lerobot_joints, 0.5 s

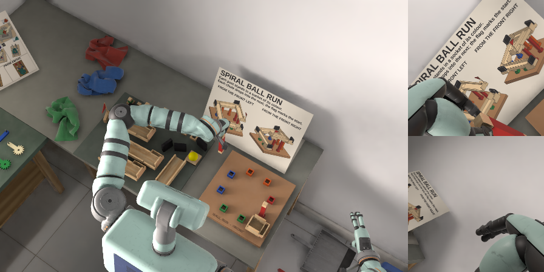R joints 3 63 47 106 126 -78 -7, 457 -462 1043, 49 29 -82, 71 41 57, 81, tips 13 -10 103, 18 89 104, 3 90 105. L joints 101 54 -77 104 88 -89 102, 585 94 948, 0 0 -100, -100 2 0, 4, tips 13 -27 104, 13 -50 105, 5 -38 53. Torso joints 175. Base. Camera -203 -299 2501, 42 25 -87, 53 -85 1
{"right_j1.pos": 3.5, "right_j2.pos": 62.6, "right_j3.pos": 46.8, "right_j4.pos": 106.2, "right_j5.pos": 126.2, "right_j6.pos": -78.3, "right_j7.pos": -6.5, "right_grip.pos": 100, "right_thumb_x.pos": 12.6, "right_thumb_y.pos": -10.4, "right_thumb_z.pos": 103.3, "right_index_x.pos": 17.8, "right_index_y.pos": 89.1, "right_index_z.pos": 104.3, "right_middle_x.pos": 3.4, "right_middle_y.pos": 89.5, "right_middle_z.pos": 105.2, "left_j1.pos": 100.6, "left_j2.pos": 54.2, "left_j3.pos": -77.5, "left_j4.pos": 103.7, "left_j5.pos": 87.8, "left_j6.pos": -89.1, "left_j7.pos": 102.3, "left_grip.pos": 5, "left_thumb_x.pos": 12.7, "left_thumb_y.pos": -27.2, "left_thumb_z.pos": 104.3, "left_index_x.pos": 13.1, "left_index_y.pos": -50.4, "left_index_z.pos": 104.9, "left_middle_x.pos": 5.4, "left_middle_y.pos": -37.8, "left_middle_z.pos": 53.2, "t1.pos": 175.4, "forward.pos": 0.0, "left.pos": 0.0, "turn_left.pos": 0.0}

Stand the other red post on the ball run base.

{"right_j1.pos": 3.5, "right_j2.pos": 62.6, "right_j3.pos": 46.8, "right_j4.pos": 106.3, "right_j5.pos": 126.2, "right_j6.pos": -78.2, "right_j7.pos": -6.4, "right_grip.pos": 100, "right_thumb_x.pos": 12.6, "right_thumb_y.pos": -10.2, "right_thumb_z.pos": 103.3, "right_index_x.pos": 17.8, "right_index_y.pos": 89.0, "right_index_z.pos": 104.3, "right_middle_x.pos": 3.4, "right_middle_y.pos": 89.4, "right_middle_z.pos": 105.3, "left_j1.pos": 107.9, "left_j2.pos": 34.4, "left_j3.pos": -79.9, "left_j4.pos": 94.5, "left_j5.pos": 91.3, "left_j6.pos": -96.5, "left_j7.pos": 115.4, "left_grip.pos": 0, "left_thumb_x.pos": 13.8, "left_thumb_y.pos": -40.4, "left_thumb_z.pos": 100.2, "left_index_x.pos": 14.9, "left_index_y.pos": -38.1, "left_index_z.pos": 100.0, "left_middle_x.pos": 5.3, "left_middle_y.pos": -37.9, "left_middle_z.pos": 53.0, "t1.pos": 175.5, "forward.pos": 0.1, "left.pos": -0.1, "turn_left.pos": 0.0}
